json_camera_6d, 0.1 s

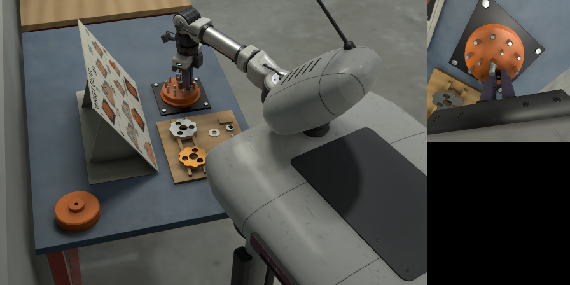R -82 -186 1877, -3 73 68, 42 -61 67, 11. Base. Camera 1208, 2 -73 -68
{"arm": {"position": [-0.082, -0.186, 1.877], "rotation": [-0.906, -0.303, 0.295, 0.422, -0.607, 0.673], "gripper": 0.011}, "base": [0.000, 0.000, 0.000]}

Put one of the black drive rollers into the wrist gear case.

{"arm": {"position": [-0.082, -0.185, 1.879], "rotation": [-0.906, -0.303, 0.295, 0.422, -0.608, 0.673], "gripper": 0.000}, "base": [0.000, 0.000, 0.000]}
